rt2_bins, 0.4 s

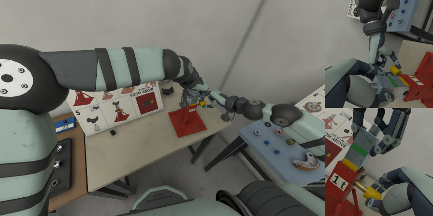R 468 -269 129, 34 39 -86, 90 13 42, 15, tips 13 25 104, 20 53 105, 5 53 105, -8 32 49. L 459 -208 199, 35 0 -94, -6 100 -2, 25, tips 13 -19 104, 19 -57 105, 5 -56 105, -9 -31 50. Base. Camera 129 -17 553, 62 -11 -77, -17 -99 0

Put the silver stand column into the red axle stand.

0 126 144 128 128 128 128 255 128 128 128 128 128 128 128 128 128 128 128 128 128 128 128 128 128 128 224 128 128 128 128 128 128 128 128 128 128 128 128 128 128 128
